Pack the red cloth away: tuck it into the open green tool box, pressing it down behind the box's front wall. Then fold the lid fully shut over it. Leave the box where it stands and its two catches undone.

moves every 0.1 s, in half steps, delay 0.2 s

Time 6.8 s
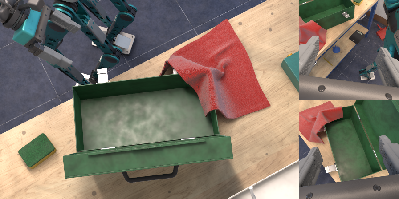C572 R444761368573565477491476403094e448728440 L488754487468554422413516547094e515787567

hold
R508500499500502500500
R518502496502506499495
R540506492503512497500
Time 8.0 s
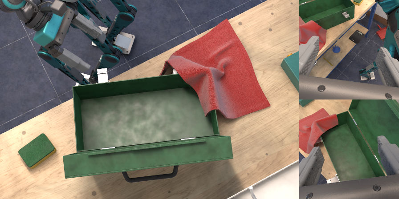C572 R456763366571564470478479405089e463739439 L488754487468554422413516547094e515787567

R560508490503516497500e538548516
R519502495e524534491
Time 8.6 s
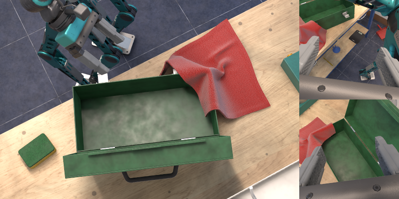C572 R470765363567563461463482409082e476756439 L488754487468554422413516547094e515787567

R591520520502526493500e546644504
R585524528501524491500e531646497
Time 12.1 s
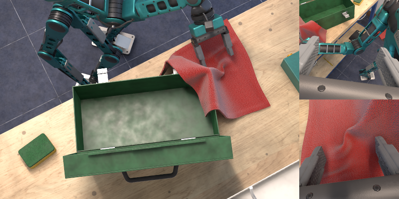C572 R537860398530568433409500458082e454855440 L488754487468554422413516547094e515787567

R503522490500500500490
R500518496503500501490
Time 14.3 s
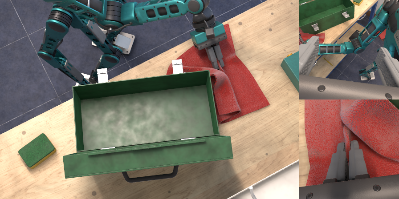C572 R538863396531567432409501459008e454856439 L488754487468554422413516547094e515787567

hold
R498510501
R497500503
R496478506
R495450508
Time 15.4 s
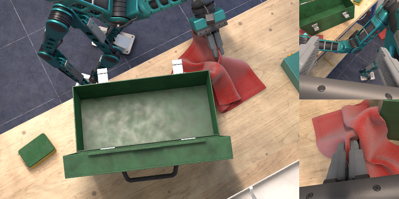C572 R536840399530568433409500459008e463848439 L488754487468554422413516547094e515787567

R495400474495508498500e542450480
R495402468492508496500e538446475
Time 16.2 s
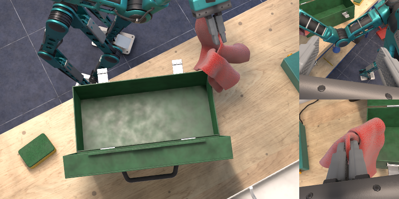C572 R533799387526561425405500468008e478827432 L488754487468554422413516547094e515787567

R452434441493512498500e512462493
R441448439495512498500e507474489
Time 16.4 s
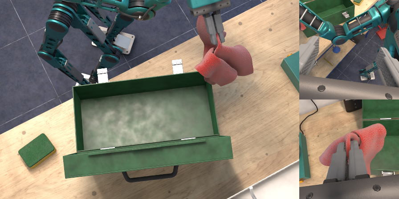C572 R530790382523559423404500471008e480821430 L488754487468554422413516547094e515787567

R431464434497512499500e503482486
R424480432498512501500e500494489
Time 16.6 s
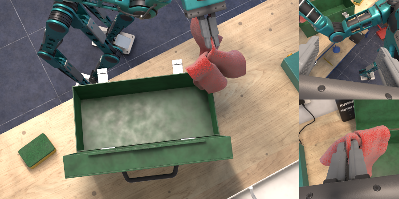C572 R525782375520557421403500475008e482816429 L488754487468554422413516547094e515787567

R424490434498512501500e500496496
R427494440498510501500e499496485
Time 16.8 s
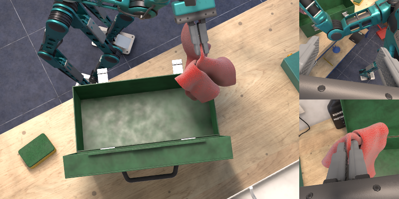C572 R515777366517557419402500480008e482814427 L488754487468554422413516547094e515787567

R437494451498510501500e498498484
R451496460500508500500e501494497
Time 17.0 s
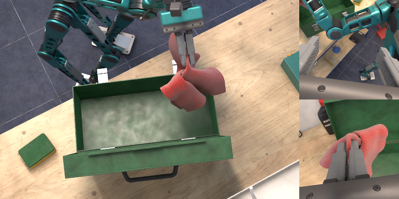C572 R507776359514556418401500484008e482813425 L488754487468554422413516547094e515787567

R467498474500506500500e503492501
R481498484
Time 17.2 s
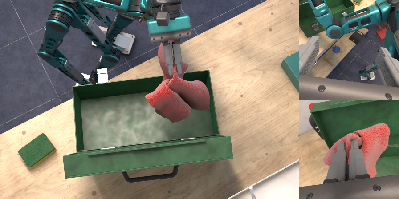C572 R500776354511556418401500487008e482813425 L488754487468554422413516547094e515787567

R491500493
hold
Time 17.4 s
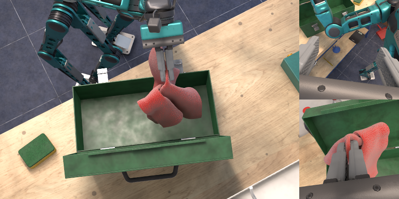C572 R498776352510556418401500488008e482812425 L488754487468554422413516547094e515787567

hold
hold
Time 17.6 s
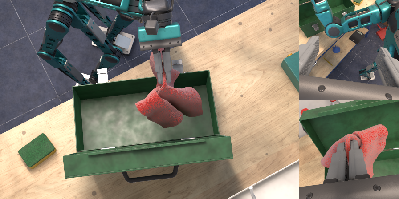C572 R497776351510556418401500488008e482812424 L488754487468554422413516547094e515787567

R500500500
hold
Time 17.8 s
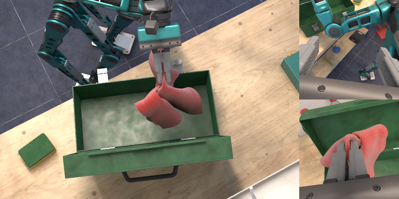C572 R497776351510556418401500488008e482812424 L488754487468554422413516547094e515787567

hold
hold
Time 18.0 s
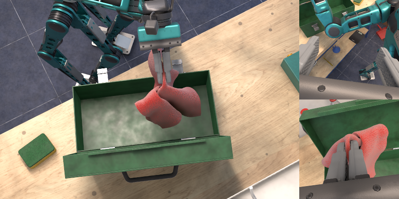C572 R497776351510556418401500488008e482812424 L488754487468554422413516547094e515787567

hold
hold
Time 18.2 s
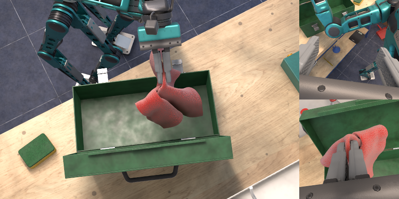C572 R497776351510556418401500488008e482812424 L488754487468554422413516547094e515787567

hold
hold
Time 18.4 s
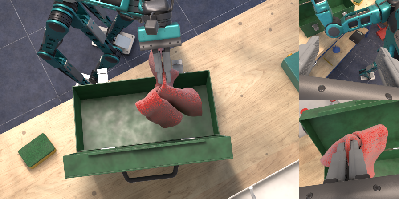C572 R497776351510556418401500488008e482812424 L488754487468554422413516547094e515787567

hold
hold
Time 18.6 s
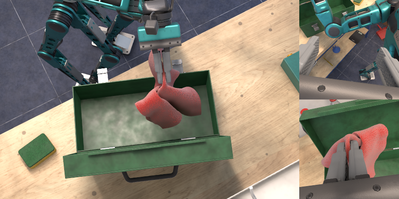C572 R497776351510556418401500488008e482812424 L488754487468554422413516547094e515787567

hold
hold
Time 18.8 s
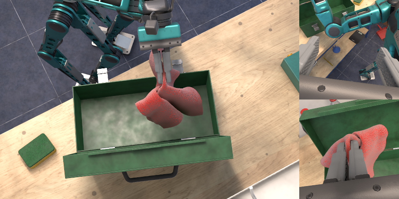C572 R497776351510556418401500489008e482812424 L488754487468554422413516547094e515787567

hold
hold
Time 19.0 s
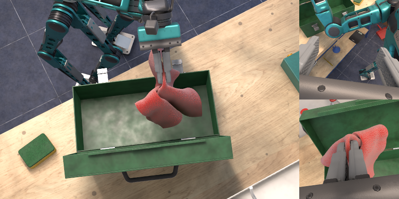C572 R497776351510556418401500489008e482812424 L488754487468554422413516547094e515787567

hold
hold
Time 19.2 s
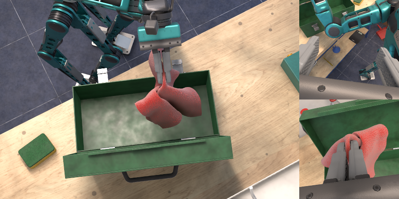C572 R497776351509556418401500489008e482812424 L488754487468554422413516547094e515787567

hold
hold
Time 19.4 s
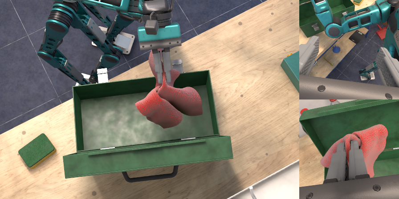C572 R497776351509556418401500489008e482812424 L488754487468554422413516547094e515787567

hold
hold
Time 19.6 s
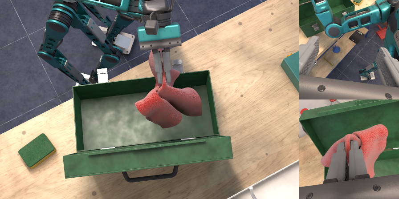C572 R497776351509556418401500489008e482812424 L488754487468554422413516547094e515787567

hold
hold
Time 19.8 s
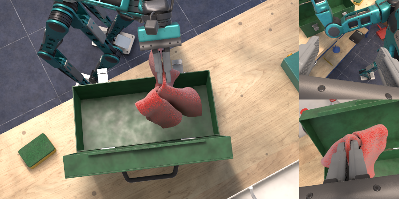C572 R497776351509556418401500489008e482812424 L488754487468554422413516547094e515787567

hold
hold
hold
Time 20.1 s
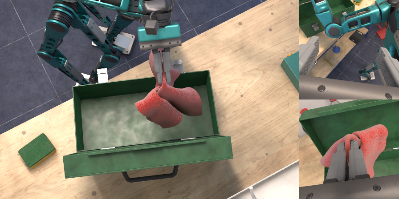C572 R497776351509556418401500489008e482812424 L488754487468554422413516547094e515787567

hold
hold
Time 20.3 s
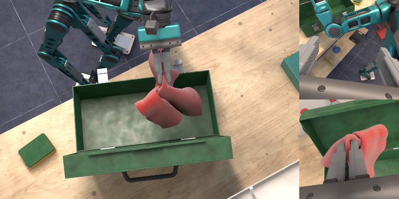C572 R497776351509556418401500489008e482812424 L488754487468554422413516547094e515787567

hold
hold
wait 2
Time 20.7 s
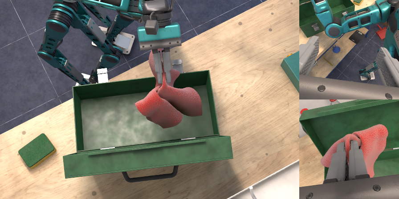C572 R497776351509556418401500489008e482812424 L488754487468554422413516547094e515787567

hold
hold
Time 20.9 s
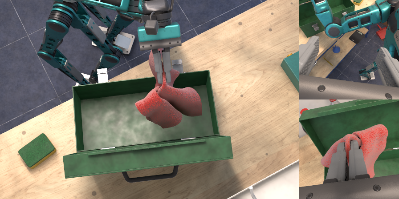C572 R497776351509556418401500489008e482812424 L488754487468554422413516547094e515787567

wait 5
R499508503
R500522506
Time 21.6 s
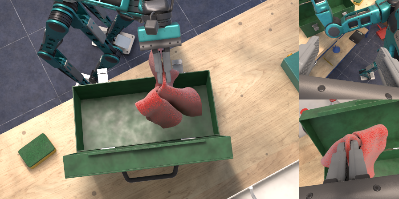C572 R497776351509556418401500489008e482812424 L488754487468554422413516547094e515787567

R500542511
R499560513502500499500
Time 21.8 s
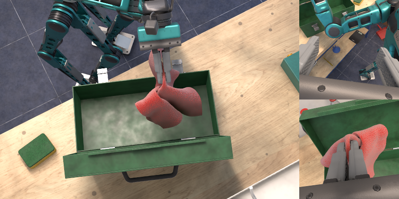C572 R497776351509556418401500489008e482813424 L488754487468554422413516547094e515787567

R498580507507500502500
R500594500513502501500
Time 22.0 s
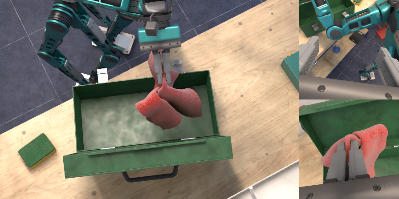C572 R497781352510556418401500488008e481817426 L488754487468554422413516547094e515787567

R502600495516500503500e477550513
R502600493518500502500e476548509
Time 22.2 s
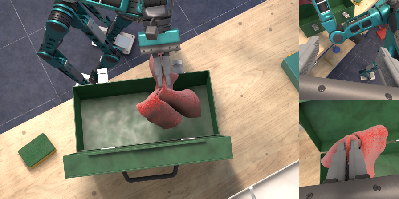C572 R496792353509559420401500489008e478826431 L488754487468554422413516547094e515787567

R501600491520500501500
R503598490520500503500
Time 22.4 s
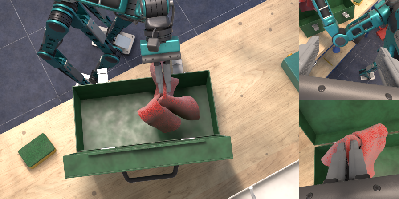C572 R497800353509563423401500489008e477828431 L488754487468554422413516547094e515787567

R502596493522500502500
R502596493524500502500
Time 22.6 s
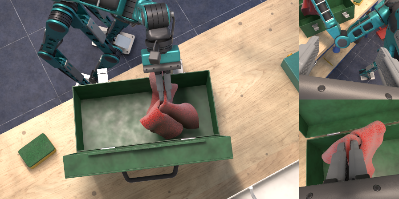C572 R497811352508568427401500489008e475833432 L488754487468554422413516547094e515787567

R502592493524500502500
R502590493525500504500e489516493
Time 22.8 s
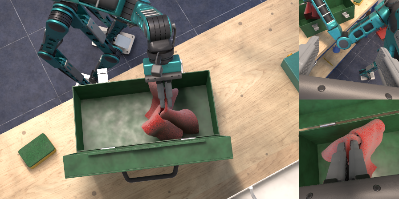C572 R497825351508576435401500489008e472837434 L488754487468554422413516547094e515787567

R500582496520500503500e488516492
R498574501518500502500e489514498
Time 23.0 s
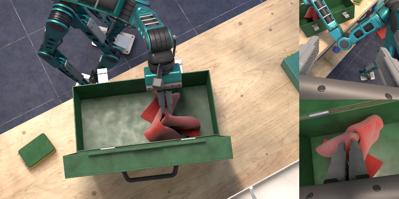C572 R497835350507582442401500489008e471838433 L488754487468554422413516547094e515787567

R500564506515500501500e491512503
R501554508513500501500
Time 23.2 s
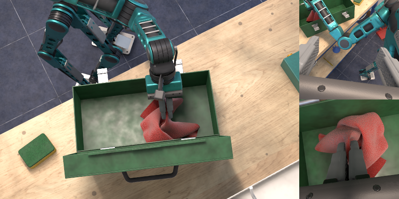C572 R497844349506586449401500489008e470840433 L488754487468554422413516547094e515787567

R499546509511500502500
R498536507509500501537
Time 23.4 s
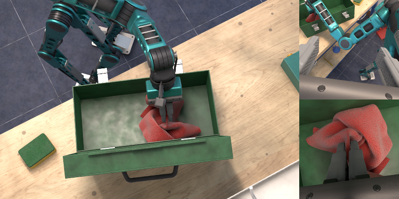C572 R497849350505588453401500489008e469841433 L488754487468554422413516547094e515787567

R500520504
R499510503
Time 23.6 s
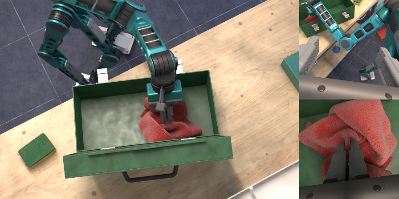C572 R497855351505590457401500489008e469841433 L488754487468554422413516547094e515787567

hold
hold
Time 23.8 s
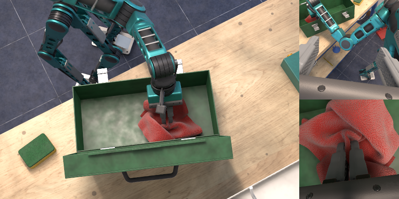C572 R497857351505591458401500489019e468842434 L488754487468554422413516547094e515787567

hold
hold
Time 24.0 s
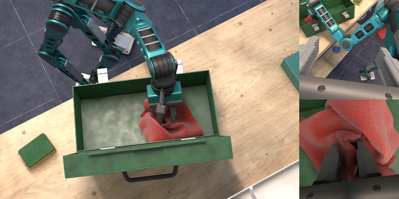C572 R497858352505591458401500489032e468842434 L488754487468554422413516547094e515787567

hold
hold
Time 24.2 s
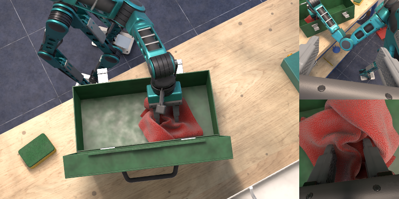C572 R497858352505591458401500489045e468842434 L488754487468554422413516547094e515787567

hold
R500488504497500499500
R499476509496500500500
R498456518491500499500
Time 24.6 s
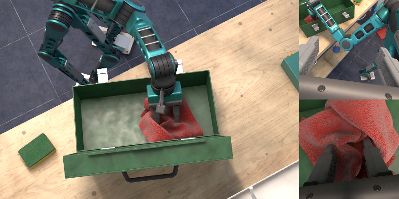C572 R497858352505591458401500489045e468842434 L488754487468554422413516547094e515787567

R497436527487498499500
R495414527484494502500
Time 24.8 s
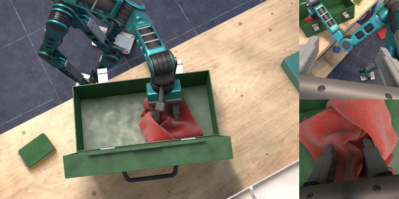C572 R496854353505590456401500489045e469842436 L488754487468554422413516547094e515787567

R492404520483490506500e511486500
R491412503483484513500
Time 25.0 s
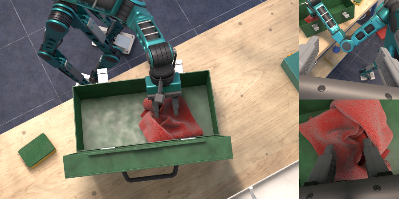C572 R496846356506587451401500488045e470840439 L488754487468554422413516547094e515787567

R490428485486478520500
R490442474489474523500
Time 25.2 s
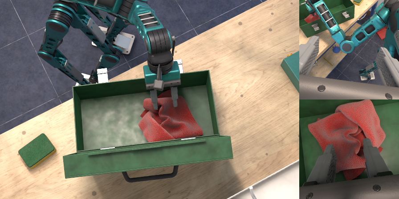C572 R495835358506583445402496483045e471838437 L488754487468554422413516547094e515787567

R490452467492474524497
R490456467492474524497
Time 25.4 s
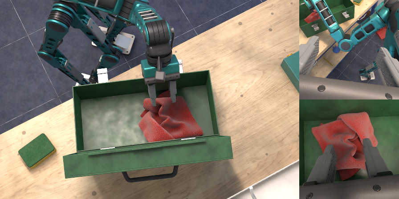C572 R494827356504581442404487475045e472836433 L488754487468554422413516547094e515787567

R491458469493474522500e514474475
R491458469493472522500e514472480
